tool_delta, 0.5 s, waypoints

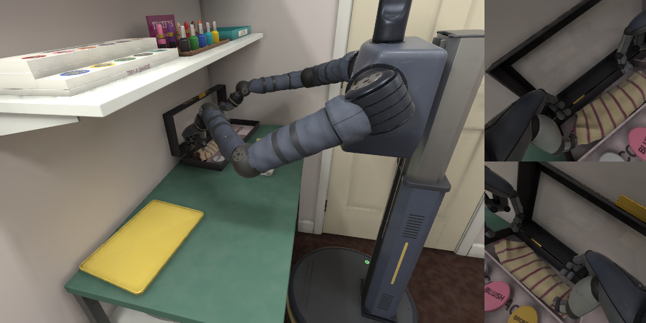R -136 482 1155, -10 97 -20, -99 -7 15, 40, tips 15 19 124, 24 74 125, 6 74 125, -10 40 66, -21 39 60. L -215 479 985, -1 98 18, 84 10 -53, 35, tips 15 -22 125, 24 -71 126, 6 -72 125, -10 -40 66, -22 -40 59. Base. Camera 1021, -3 50 87, 100 6 0

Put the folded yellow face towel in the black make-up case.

R506472486494482504497t500501500i500499500m500500500r500500500l499500500 L479511480508499535483t500492499i499506499m500504499r500500499l501500498 B500500500
